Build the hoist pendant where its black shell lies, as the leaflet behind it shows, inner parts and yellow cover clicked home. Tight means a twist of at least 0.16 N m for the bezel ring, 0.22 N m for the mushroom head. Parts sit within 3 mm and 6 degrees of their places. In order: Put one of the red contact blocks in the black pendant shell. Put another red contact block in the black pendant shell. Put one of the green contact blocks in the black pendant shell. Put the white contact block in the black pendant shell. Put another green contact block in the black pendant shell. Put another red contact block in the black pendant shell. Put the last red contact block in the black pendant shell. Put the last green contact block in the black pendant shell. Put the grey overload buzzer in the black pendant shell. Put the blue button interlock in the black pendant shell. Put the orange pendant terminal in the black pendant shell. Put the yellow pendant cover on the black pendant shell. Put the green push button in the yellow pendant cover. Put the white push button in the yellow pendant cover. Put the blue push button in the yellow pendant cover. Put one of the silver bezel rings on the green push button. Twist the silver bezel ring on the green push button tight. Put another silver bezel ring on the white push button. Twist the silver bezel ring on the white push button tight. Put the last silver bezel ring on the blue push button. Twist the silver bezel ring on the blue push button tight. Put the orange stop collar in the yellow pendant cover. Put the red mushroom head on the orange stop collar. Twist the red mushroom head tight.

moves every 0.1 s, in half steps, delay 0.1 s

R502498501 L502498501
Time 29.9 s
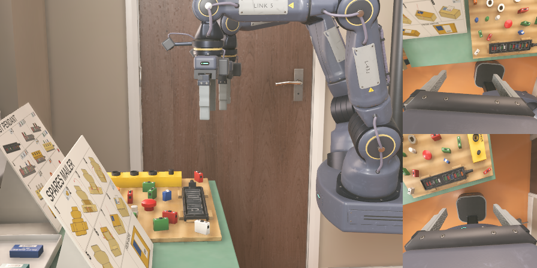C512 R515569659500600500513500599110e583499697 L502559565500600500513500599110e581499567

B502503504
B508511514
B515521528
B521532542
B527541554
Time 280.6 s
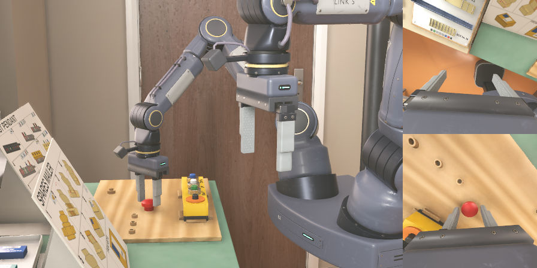C512 R463628619500600500426500567050e508519660 L522559461500600500465500594110e591499500

R502504501500500500460
R502500501500500500460
R502498501499500502460
hold
R502500501500500500460
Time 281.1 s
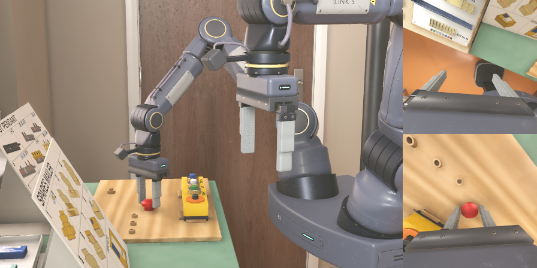C512 R463629619500600500426500567040e507520660 L522559461500600500465500594110e591499500

R502500501500500500490
R502498501500500500490
R502488501500496500490
R504472499500490500500
R512448496500476500500
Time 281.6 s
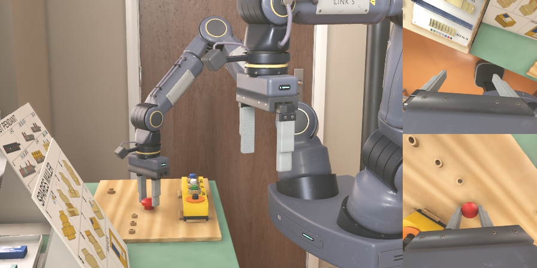C512 R463627619500600500424500565038e508519660 L522559461500600500465500594110e591499500

R518430491500458500500
R527430488500436500500
R533444486500420500500e533484516
R536466483500408500500
R538486484501406498500
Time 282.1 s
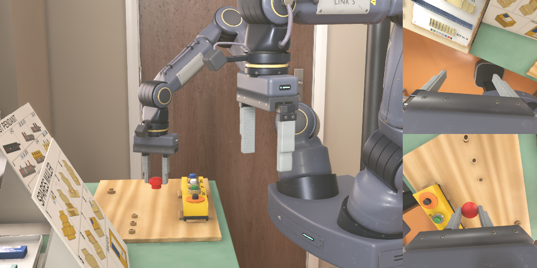C512 R469612616499600500401499517038e517513662 L522559461500600500465500594110e591499500

R538496484500404500500
R538498482500402500500
R540500482500402500500
R538500484500402500500e499508515
R538500484500402500500e497510516
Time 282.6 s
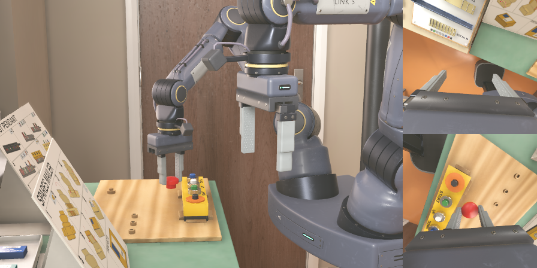C512 R479611611500600500425500433038e520513665 L522559461500600500465500594110e591499500

R538498482500404500500e495510513
R541498481500402500500
R538500484500404500500
R535500485500408500500
R533498486500416500500
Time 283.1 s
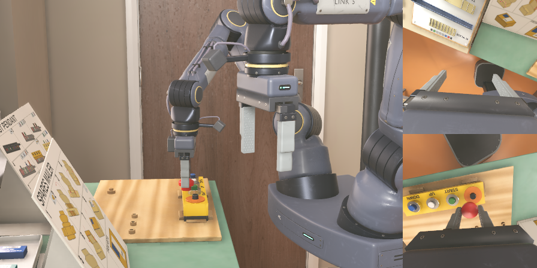C512 R489611606499600500505500400038e519515668 L522559461500600500465500593110e591499500

R527498488499436497500
R520500492499454497500
R512506496500474500500e487514506
R504510499500490500500
R502506501500498500500
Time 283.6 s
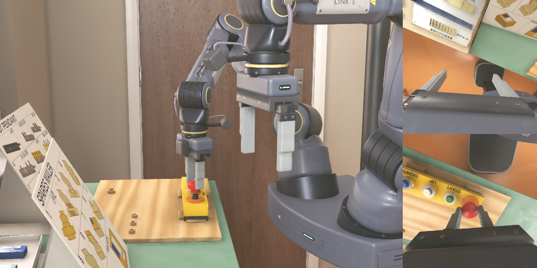C512 R494612604500600500548500412038e517518670 L522559461500600500465500594110e591499500

hold
hold
hold
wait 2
R503504499
R503508499
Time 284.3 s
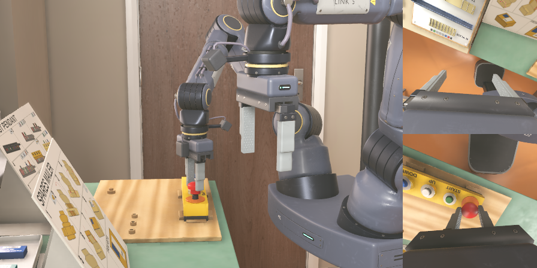C512 R494613604500600500549500413038e516518670 L522559461500600500465500594110e591499500

R500510500
R502508501
R502506501
R502504501
R502500501
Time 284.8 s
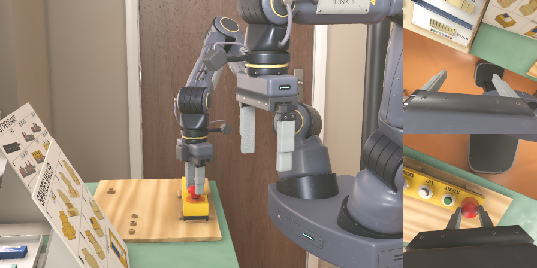C512 R494615603500600500549500413038e514520670 L522559461500600500465500594110e591499500

R502498501499500502510
R502498501499500502509
hold
R500498500500500500500
hold
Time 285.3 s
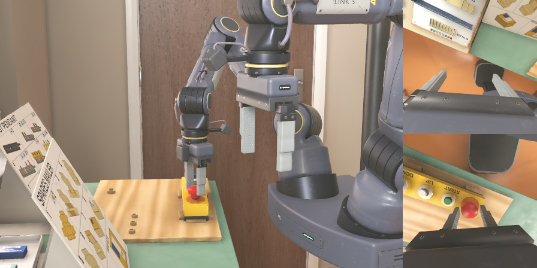C512 R494615603500600500549500413047e514520670 L522559461500600500465500594110e591499500

R502500501
R504502501500500500460
R504502501500500500460
R502500501500500500490
R502500501500500500490
R502500501500500500490
R502502501
R502504501500508500500
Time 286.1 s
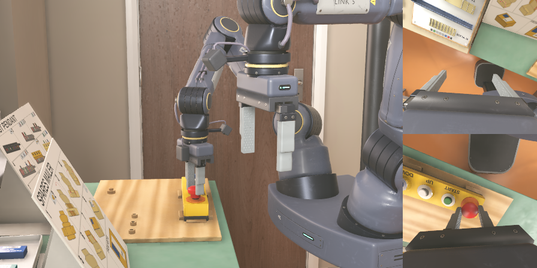C512 R494615603500600500549500413038e514520670 L522559461500600500465500594110e591499500

R502504501500548500500
R502504501500592500500
R504504501500614500500
R504504501500620500500e514478479
R502504501500620500500
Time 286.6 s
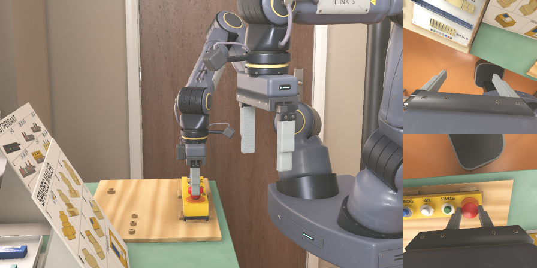C512 R494615604500600500497500400038e517515666 L522559461500600500465500594110e590499500

R502504501500620500500
R503504499500618500500
R503504499500620500500
R503504499500618500500e506488483
R503504499500620500500
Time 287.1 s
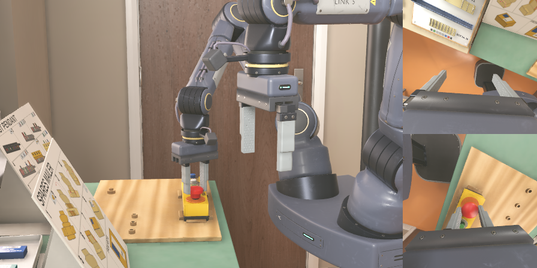C512 R494615604500600500410500457038e521510660 L522559461500600500465500594110e590499500

R503504499500620500500
R501504498500618500500
R501504498500618500500
R501504498499618502500
R500504500499620502500e503494486
